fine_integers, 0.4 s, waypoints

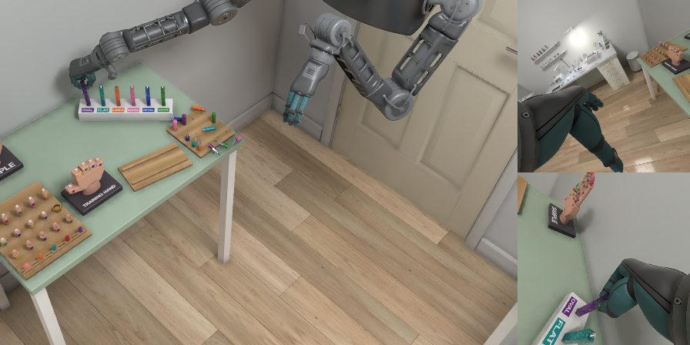R 534 -729 885, -14 -20 -97, 59 -81 8, 0, tips 15 37 124, 16 58 126, 7 45 63, -10 43 55. L 460 -4 1138, 0 0 -100, -100 0 0, 96, tips 15 12 123, 21 -106 124, 4 -106 125, -13 -107 122. Base. Camera 1614 468 2301, -58 -29 -76, -51 85 7
53388,-72897,88480,28401,9108,-2991,0,1485,3672,12353,1570,5814,12574,671,4462,6305,-984,4323,5526,46035,-390,113834,22209,-22214,14,9600,1505,1198,12309,2111,-10565,12424,396,-10618,12530,-1255,-10689,12154,0,0,0

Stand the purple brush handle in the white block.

52994,-72571,86390,28472,9131,-3071,46,1661,4721,12015,1773,4408,12076,667,4465,6297,-981,4278,5565,45952,-275,113795,22211,-22214,-7,9600,1504,1197,12309,2111,-10565,12424,396,-10618,12530,-1255,-10690,12154,-1,-6,-1
